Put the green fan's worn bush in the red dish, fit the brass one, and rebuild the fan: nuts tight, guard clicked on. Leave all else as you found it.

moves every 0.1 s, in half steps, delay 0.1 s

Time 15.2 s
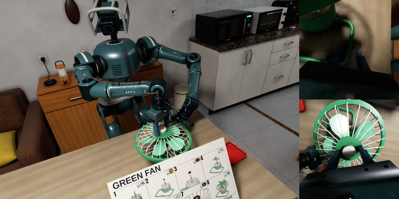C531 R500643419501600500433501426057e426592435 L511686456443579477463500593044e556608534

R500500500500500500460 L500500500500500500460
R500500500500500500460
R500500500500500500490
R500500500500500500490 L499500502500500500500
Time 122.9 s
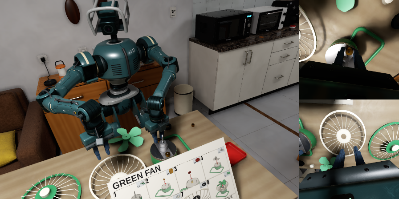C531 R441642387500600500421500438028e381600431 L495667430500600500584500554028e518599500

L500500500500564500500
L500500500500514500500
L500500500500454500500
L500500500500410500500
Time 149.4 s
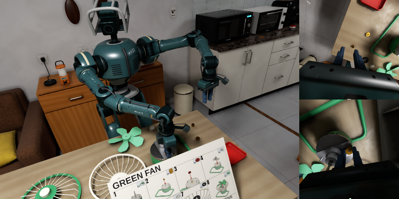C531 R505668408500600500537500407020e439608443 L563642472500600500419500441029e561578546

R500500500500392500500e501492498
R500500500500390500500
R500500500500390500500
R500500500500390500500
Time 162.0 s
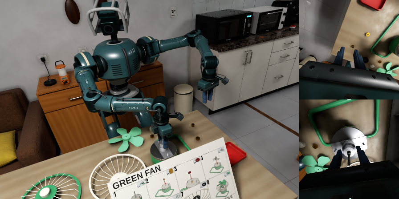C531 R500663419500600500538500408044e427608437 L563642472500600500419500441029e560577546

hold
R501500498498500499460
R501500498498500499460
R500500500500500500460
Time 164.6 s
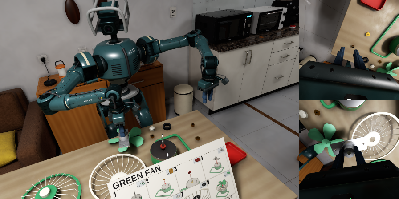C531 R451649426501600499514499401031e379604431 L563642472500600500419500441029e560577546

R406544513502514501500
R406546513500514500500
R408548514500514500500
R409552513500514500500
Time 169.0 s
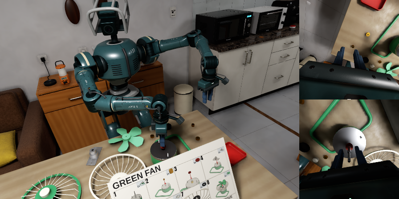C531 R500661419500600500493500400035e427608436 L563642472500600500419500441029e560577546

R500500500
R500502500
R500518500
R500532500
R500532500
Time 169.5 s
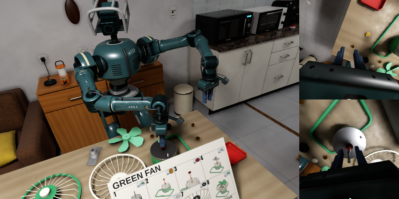C531 R500663419500600500493500400035e427610437 L563642472500600500419500441029e560578546

R500524500
R500512500
hold
hold
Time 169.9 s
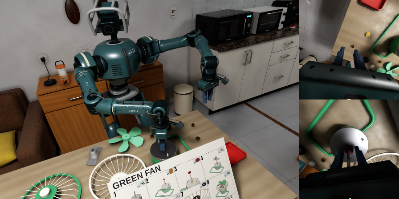C531 R500667419500600500493500400035e427611437 L563642472500600500419500441029e560578546

R500500500500500500465
hold
hold
hold
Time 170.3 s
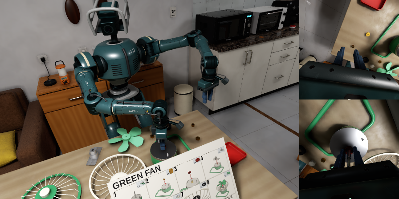C531 R500667419500600500493500400023e427611437 L563642472500600500419500441029e560578546

hold
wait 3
R500472500
R500444500e498466493
R500430500
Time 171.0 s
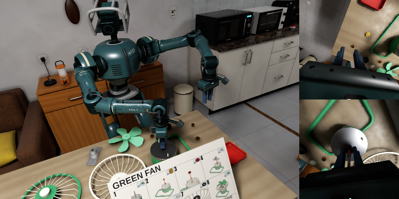C531 R500664419500600500493500400023e427611437 L563642472500600500419500441029e560578546

R500430500
R500432500
R493438499
R458464495500504500500
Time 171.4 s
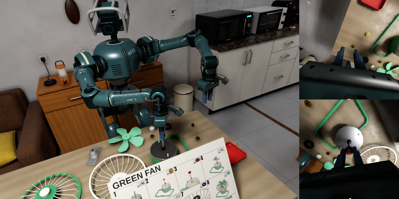C531 R500649419500600500493500400023e427603436 L563642472500600500419500441029e560577546

R420496488500508500500
R401516484500508500500
R398522484502508501500e398512481
R399526487502508501500
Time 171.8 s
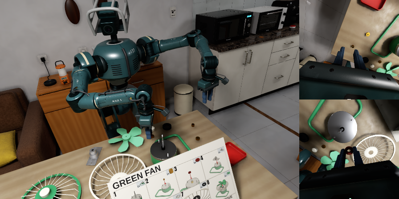C531 R483648417501600499488499401023e412603431 L563642472500600500419500441029e560577546

R399528487502508501500
R400528485500510500500
R401528484500510500500
R400530485500508500500
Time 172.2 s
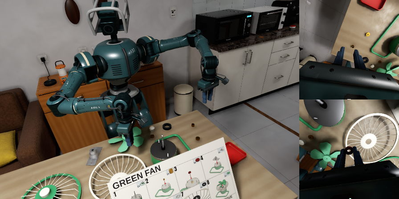C531 R458655413501600500480500402023e385607431 L563642472500600500419500441029e560577546

R401530486499508502500
R401532486500508503500
R403532485502508501500
R401532484500508500500
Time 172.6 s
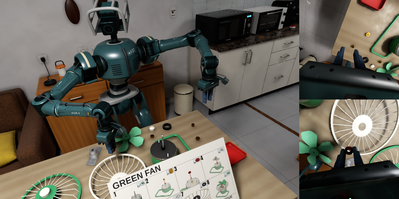C531 R437662410500600500474500403023e366608436 L563642472500600500419500441029e560577546

R403532485500508500500
R401534486500508500500
R404538486500508500500
R404542486500510500500
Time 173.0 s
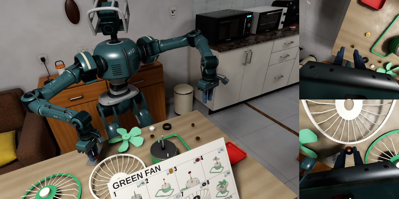C531 R418668407500600500469500405023e354606442 L563642472500600500419500441029e560577546

R414546486500508500500
R448550492499504502500
R484550498
R500550500e512510491
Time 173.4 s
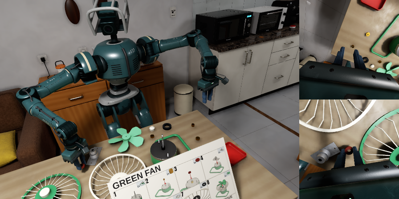C531 R404678405500600500465500406023e345605449 L563642472500600500419500441029e560577546

R500550500e512508491
R500540500
R500528500
R500514500
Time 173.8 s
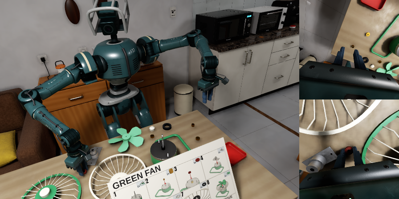C531 R404688405500600500465500406023e347607448 L563642472500600500419500441029e560577546

hold
hold
R500502500500502500513
hold
hold
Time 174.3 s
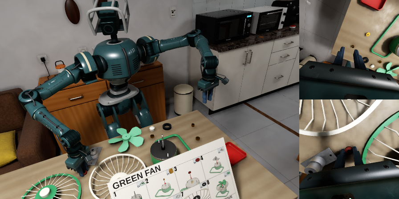C531 R404689405500600499464499407024e347607448 L563642472500600500419500441029e560577546

hold
R502482504
R502446504
R500416500500500500500
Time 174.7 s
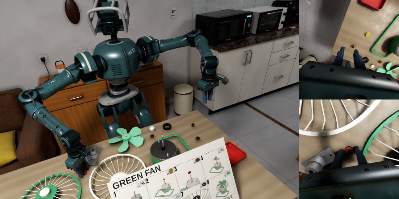C531 R404688405500600500464500407036e347607448 L563642472500600500419500441029e560577546

R501410498
R520422503
R557440509
R587456512503500500497
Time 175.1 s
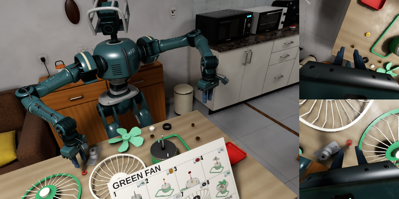C531 R405670405500600499464499407036e345603449 L563642472500600500419500441029e560577546

R599464514501500498497
R599470514500500500500e566508458
R597472515e573504458
R599472514e575504462
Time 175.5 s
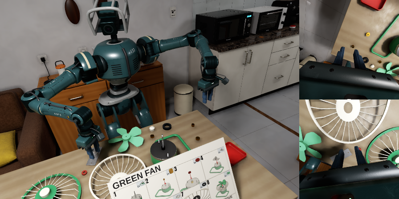C531 R425661408500600500464500407033e357605441 L563642472500600500419500441029e560577546

R600474515e580502466
R600474515
R597476515
R599476514501500498497
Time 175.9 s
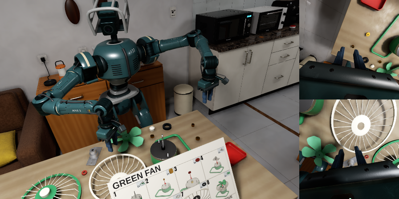C531 R447655411500600500464500407033e375606433 L563642472500600500419500441029e560577546

R600476515
R600478515
R600478515
R600478515
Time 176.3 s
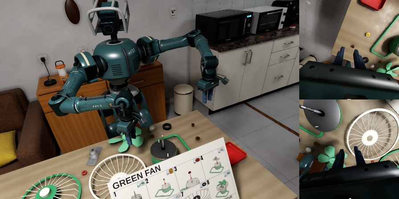C531 R468650415500600500464500407030e395605430 L563642472500600500419500441029e560577546

R600482515
R600486515
R599492514498500499497e601480526
R575508511498500499497
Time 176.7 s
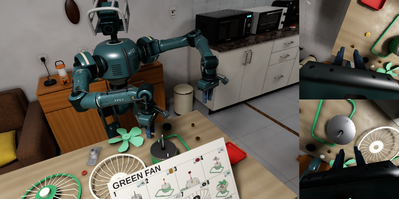C531 R490646418500600500464500407030e417603432 L563642472500600500419500441029e560577546

R536532506
R507548501
R497552498
R498552499
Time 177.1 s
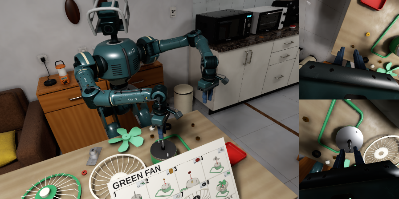C531 R500653419500600500464500407027e427605436 L563642472500600500419500441029e560577546

R500552500
R500538500
R500518500
hold
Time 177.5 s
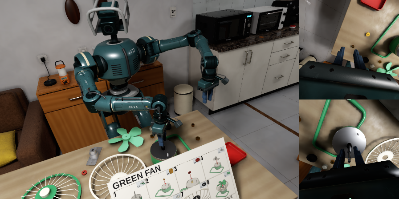C531 R500662419500600500464500407027e427609437 L563642472500600500419500441029e560577546

R500500500
hold
R500510500
R500526500
R500534500
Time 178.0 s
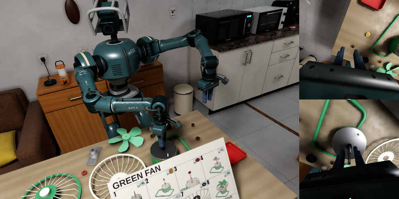C531 R500663419501600500464500407027e427610437 L563642472500600500419500441029e560577546

R498528499
R500516500
hold
hold
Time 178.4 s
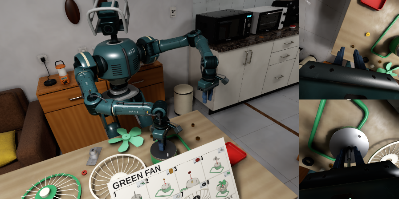C531 R500669419501600500464500407027e427612437 L563642472500600500419500441029e560577546

R500500500500500500473
hold
hold
hold
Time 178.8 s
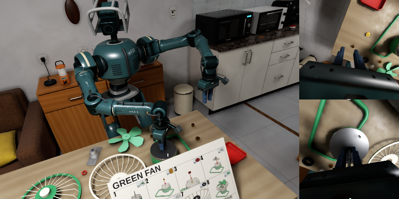C531 R500669419501600500464500407017e427612437 L563642472500600500419500441029e560577546

hold
hold
R500466500
R500434500e499462492
R500420500
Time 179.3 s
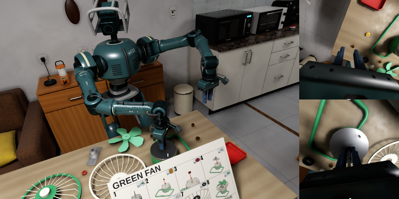C531 R500666419500600500464500407016e427611437 L563642472500600500419500441029e560577546

R500420500
R500422500
R499424502
R486444512
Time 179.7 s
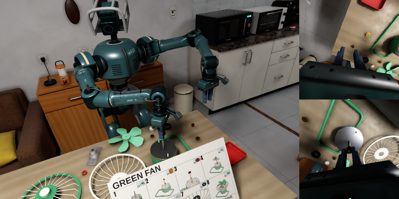C531 R500649419501600500464500407016e427603436 L563642472500600500419500441029e560577546

R473464525
R463486532
R461500533
R476504522502500501500
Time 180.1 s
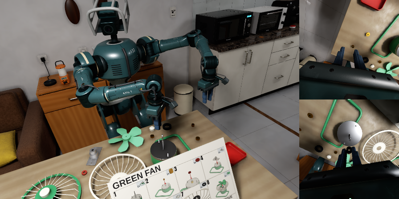C531 R494640425501600499464500407016e419601433 L563642472500600500419500441029e560577546

hold
hold
hold
B500500501
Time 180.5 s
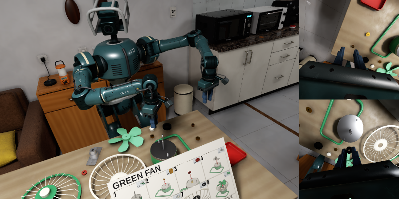C531 R492641426500600500464500407016e418601433 L563642472500600500419500441029e560577546

B497504509
R500500500 B492510524
B486517541
B481522555
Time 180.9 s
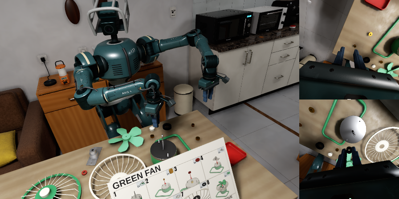C531 R496641430500600500467501406016e423601434 L566642478500600500421500439029e561577552

B478526564
B477527566
B478525564
R498500499 B481522556
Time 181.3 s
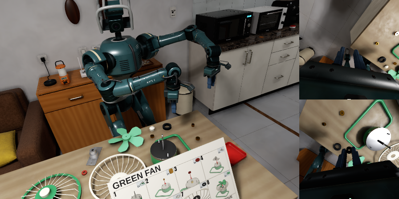C531 R520641457500600500485500401016e447601447 L580642517500600500433500425029e562577589

B486518544
B491512529
B496504513
hold
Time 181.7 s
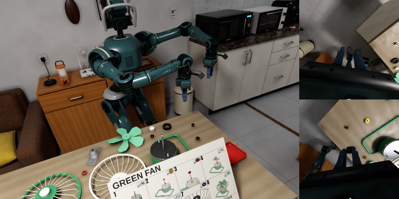C531 R535641480500600500499500400016e464601460 L586642548500600499444499417029e558577616

hold
hold
hold
hold
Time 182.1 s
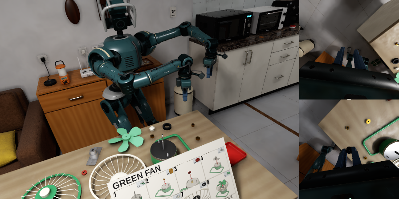C531 R535641480500600500499500400016e464601460 L586642548500600500445500417029e557577616

hold
B501500501
B507502509
B519506524
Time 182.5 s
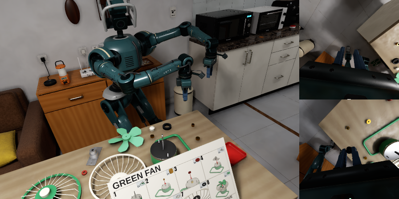C531 R535641480500600500499500400016e464601460 L586642548500600500445500417029e557577616

B532511541
B543514555
B550517564
B552518567
